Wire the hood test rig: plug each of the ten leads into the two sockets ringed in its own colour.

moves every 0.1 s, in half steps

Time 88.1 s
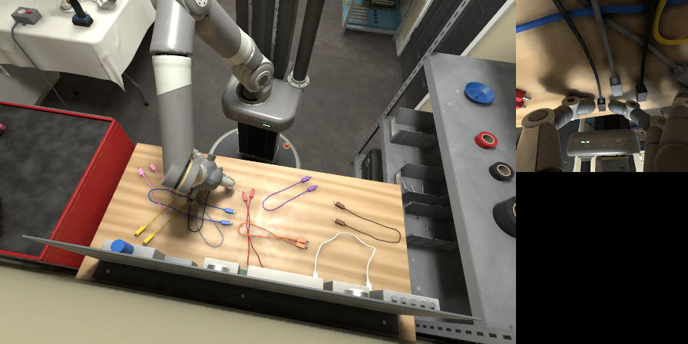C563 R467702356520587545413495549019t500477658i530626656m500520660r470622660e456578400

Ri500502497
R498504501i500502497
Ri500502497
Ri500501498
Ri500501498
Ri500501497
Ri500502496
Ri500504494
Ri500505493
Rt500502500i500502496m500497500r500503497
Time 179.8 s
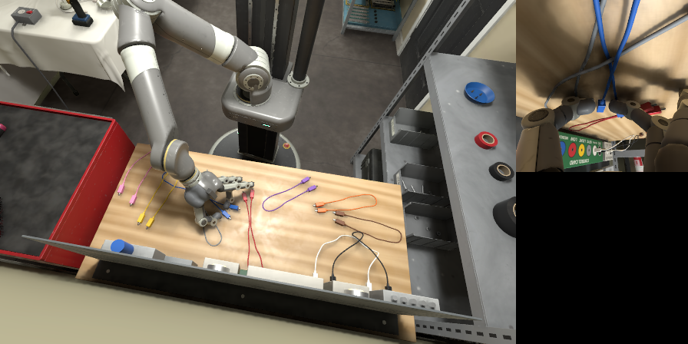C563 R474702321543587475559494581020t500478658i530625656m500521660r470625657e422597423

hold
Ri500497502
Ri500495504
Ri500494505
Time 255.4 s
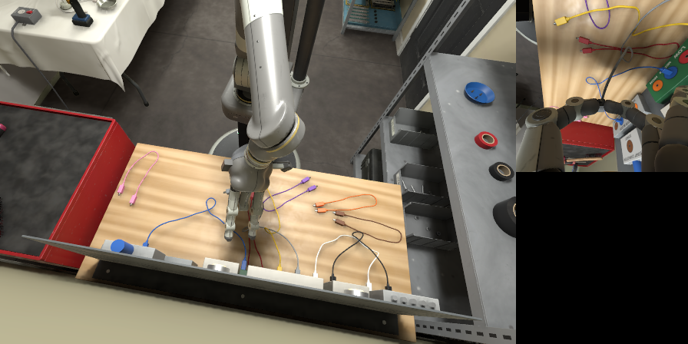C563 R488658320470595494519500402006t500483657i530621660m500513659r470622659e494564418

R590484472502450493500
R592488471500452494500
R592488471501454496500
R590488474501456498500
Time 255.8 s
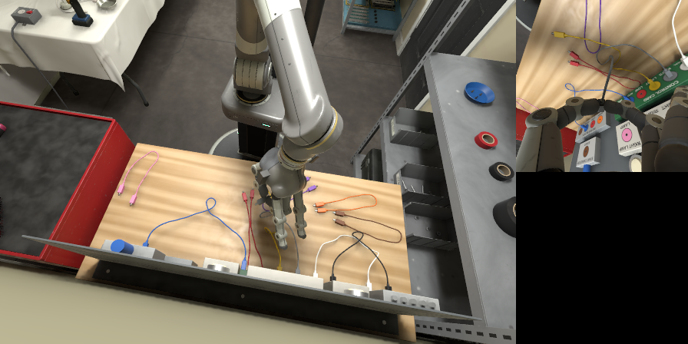C563 R509655314477596486554500416006t500483657i530621660m500513659r470622659e496564415

R590488474499458498500
R592488473498460499500
R592490473496462499500
R592492473496466501500
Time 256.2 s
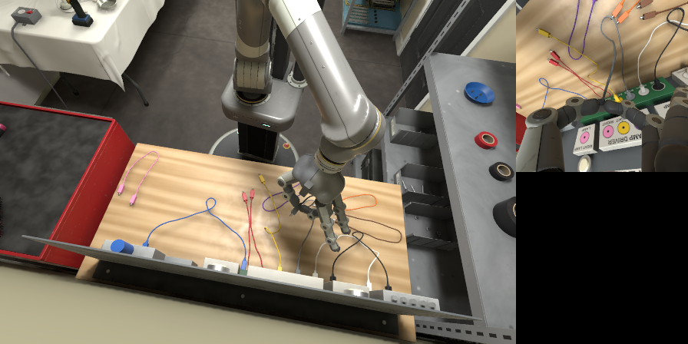C563 R529653308483596479577500437006t500483657i530621660m500513659r470622659e498566409

R592492473494468502500
R592494473492470502500
R593494475490472503500
R593494475488474501500
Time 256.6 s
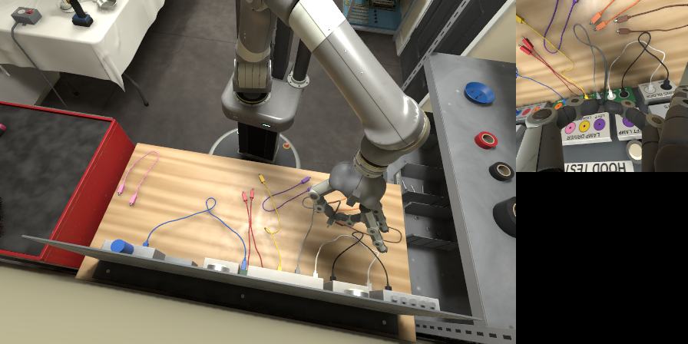C563 R550651302486595471590500456006t500483657i530621660m500513659r470622659e502569400

R592496473486476502500e521516465
R591498469486478502500
R589504464486478502500
R585508457485478500500
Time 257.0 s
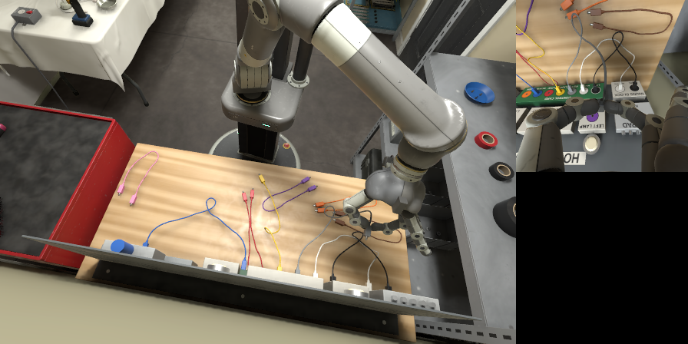C563 R571651294491591460596498473006t500483657i530621660m500513659r470622659e508574391

R579514448485480500500
R563522438487484499500
R548534428489486499500
R527536428492490500500
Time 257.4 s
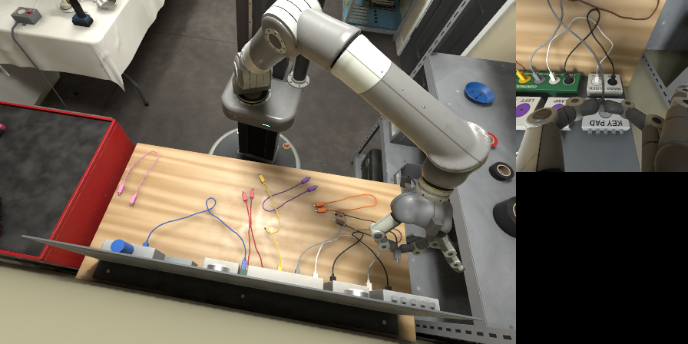C563 R586656281496587452599497486006t500483657i530621660m500513659r470622659e516582381

R507532440496494499500
R499520461
R494508481
hold
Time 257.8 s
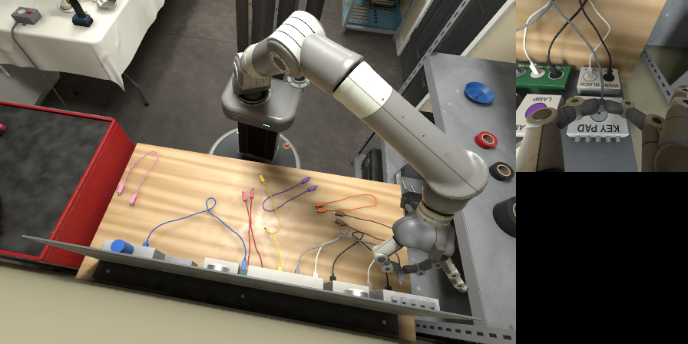C563 R587661272497587450599497488006t500483657i530621660m500513659r470622659e518588375

hold
hold
hold
hold
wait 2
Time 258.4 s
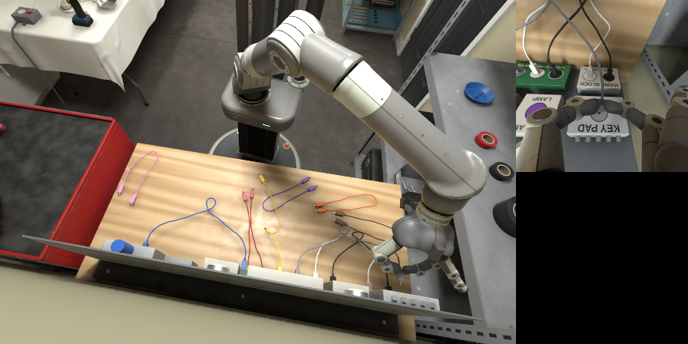C563 R587660272497587450599496488006t500483657i530621660m500513659r470622659e518588375

R498498494490502501500
R499498488482504501500
R498498486486504502500
R497500484
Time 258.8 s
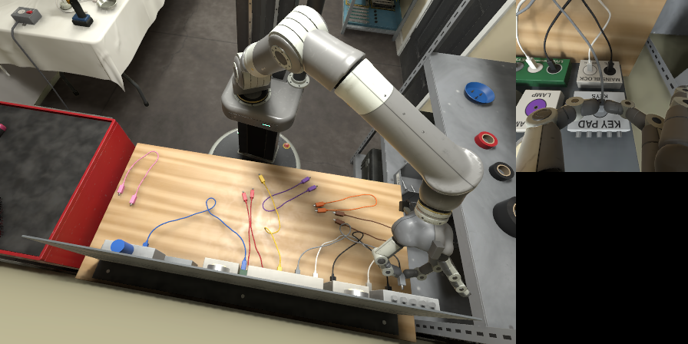C563 R586660269495582442599496486006t500483657i530621660m500513659r470622659e519587376

R496502485
R497500488
R499498490
R499500490
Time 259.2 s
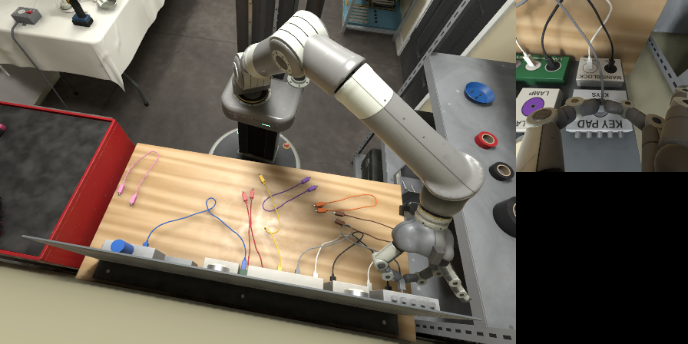C563 R586660267495582443599496486006t500483657i530621660m500513659r470622659e520588375

R498500486
R497502482
R496504478
R495504474
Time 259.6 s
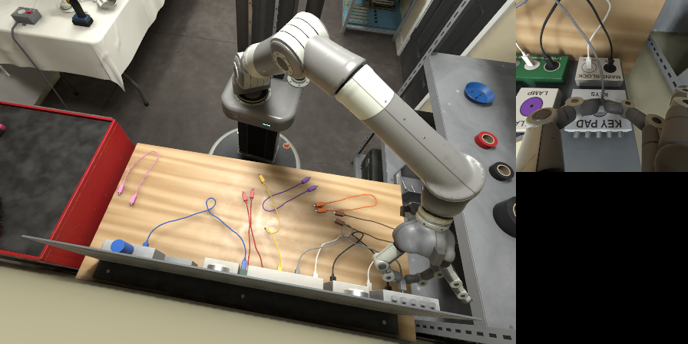C563 R586660266495582443599496486006t500483657i530621660m500513659r470622659e520589374

R491504469
R491506469
R491506476
hold
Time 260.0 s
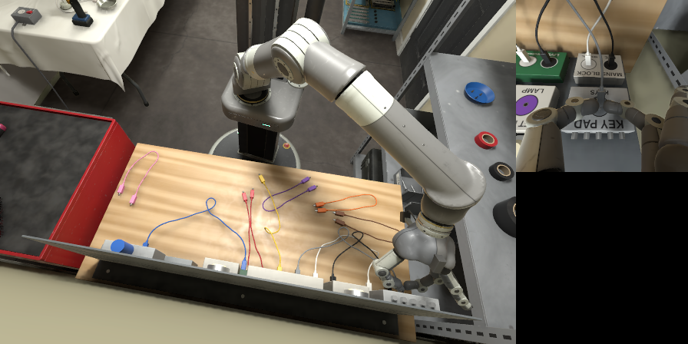C563 R586661263495582443599496486005t500483658i530621660m500512659r470622659e521591373

R495498497
R498498507
R501498516i500503497
R503496516i500504496
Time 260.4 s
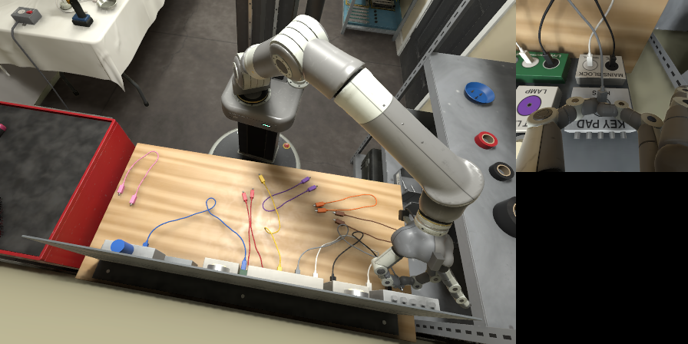C563 R585661265495582442599496486000t500483659i530622660m500502651r470622659e520589374

R503496510i500504496
R501500504
Ri500505496
hold
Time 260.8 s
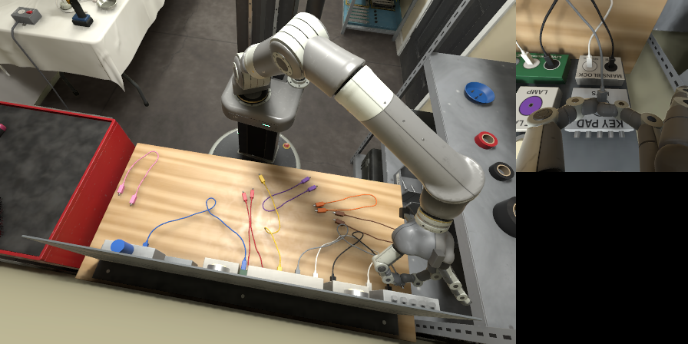C563 R586660266495582442599496486000t500483659i530623658m500502651r470622659e520589374

R501498502498500501500t500497499i500503497m500506506r500504496
R500492508494500500500t500489499m500523509
R501490512492500500500
R500492506494500502500m500521506
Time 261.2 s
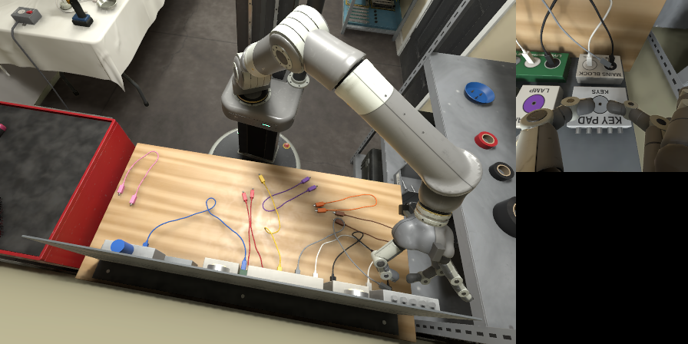C563 R586659267495579439599496487022t500475658i530625656m500521659r470622659e520587377

R501498502494500502500m500509502
R500504506486502502500m500503501
R500506515476502503500
R503506518472500504500
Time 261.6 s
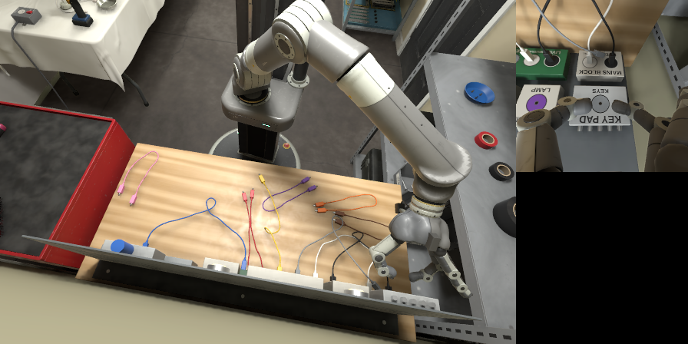C563 R586660269493570429599496486030t500472658i530625656m500526660r470622659e521584381

R503506516476500505500
hold
R501500502496500501500
hold
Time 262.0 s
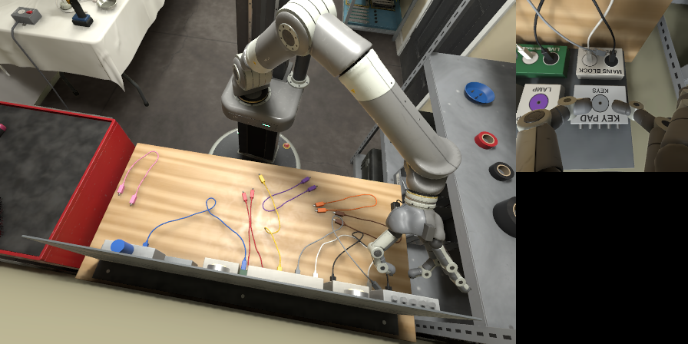C563 R586660270492564424599496486030t500472658i530625656m500526660r470622659e523582384

hold
R492502507504492499500t500503500m500498500r500502498
R479504512510484499500t500504499i500499501m500496498
R465508516516476499500t500510496i500495505m500486493r500499500
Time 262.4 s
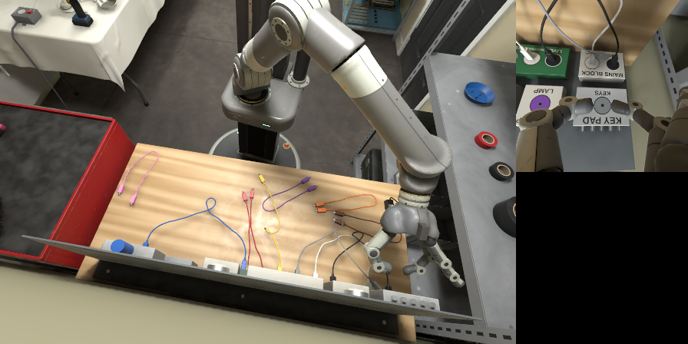C563 R584661272498568426600497495025t500475657i530625657m500524660r470621660e519580386

R462514519520470498500t500501500i500499501m500497499r500503497
R462522521523470500500t500507497i500496504m500488495r500502498
R462526521525470501500t500499502i500502498m500504504r500506494
R466534518528472502500t500502499i500499501m500495499r500504496
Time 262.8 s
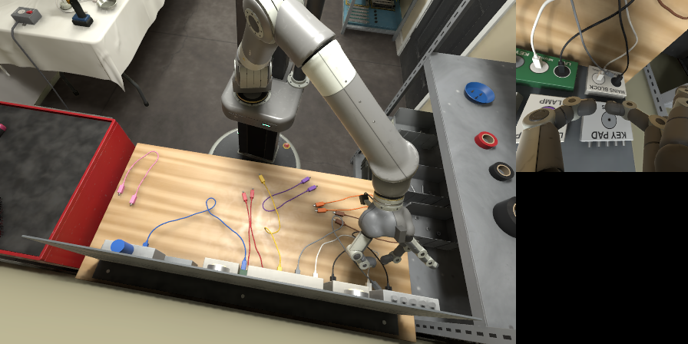C563 R576666277513579440599497517013t500479656i530622659m500516657r470619662e506576386

R467540516528474504500t500498502i500503497m500506504r500503497
R473552514529476506500i500502498r500506495
R479560512529480506500
R488556508524488505500
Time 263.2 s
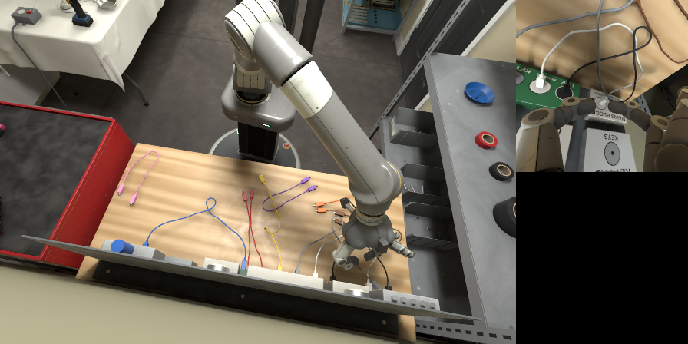C563 R571678280517590460595496532019t500478658i530624657m500520660r470623659e497582378

R495544504518496503500
R501524502509500502500
R500506500502500501500
R498498501
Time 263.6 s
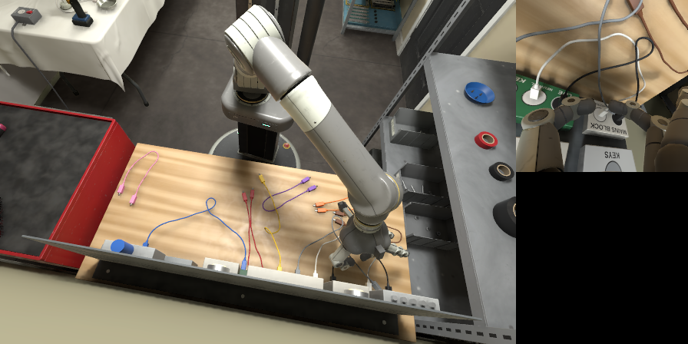C563 R570682281516593466594496533019t500478658i530625657m500520660r470624657e496585373

hold
hold
hold
R501506498500496500500
R501514498500494500500
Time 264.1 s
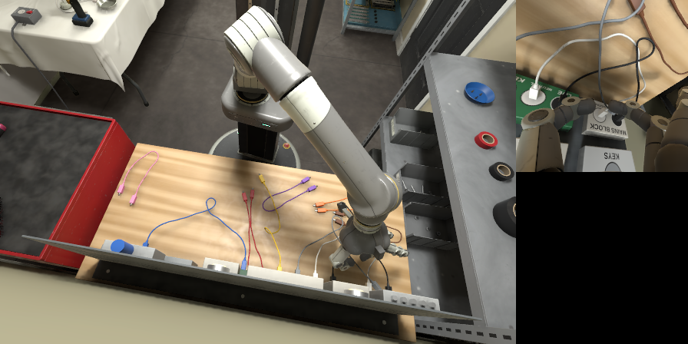C563 R570683280517593466594496534019t500478658i530625657m500520660r470625657e496586373

R501520496500492500500
R501522498500492500500
R501520498500494500500
R502518499
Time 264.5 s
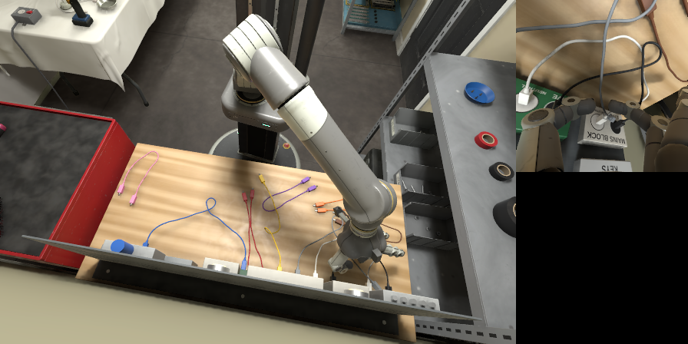C563 R571688280518593467592496539019t500478658i530625657m500520660r470625657e496588370

hold
hold
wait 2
Rt500505500m500496500
Rt500506500m500495500
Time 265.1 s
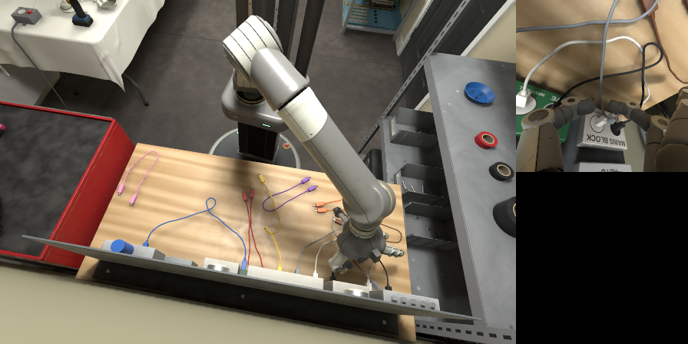C563 R571689280518593467592496539018t500478658i530625657m500520660r470625657e496588370

Rm500495500
Rt500504500m500495500
Rt500503500m500495500
Rt500503500m500495500
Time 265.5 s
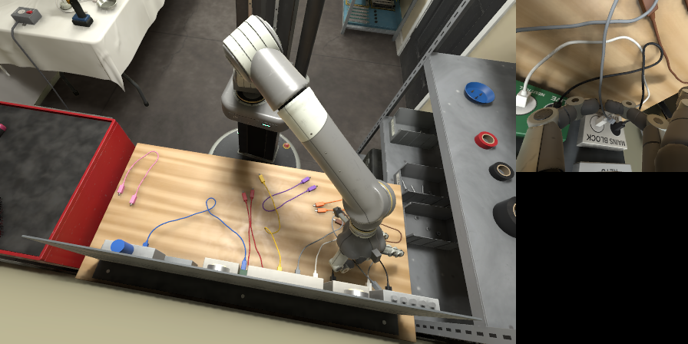C563 R571689280518593467592496539007t500484658i530625657m500514660r470625657e496588370

Rt500503500m500495500
Rt500504500m500495500
Rt500504500m500495500
Rt500505500m500494500
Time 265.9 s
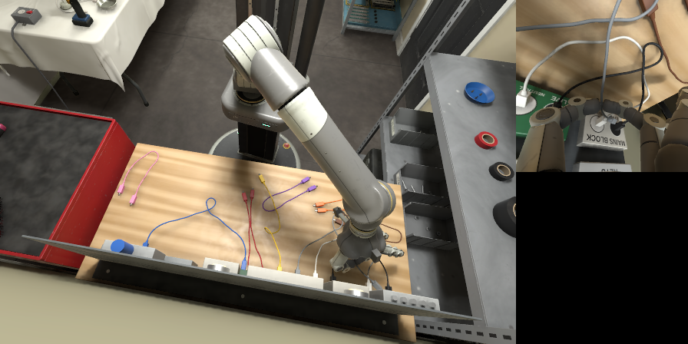C563 R571689280518593467592496539000t500486659i530625657m500510661r470625657e496588370

Rt500505499m500494499
Rt500509494i500497503m500486491r500498501
Rt500518487i500493506m500473479r500495504
Rt500524481m500465469r500492507
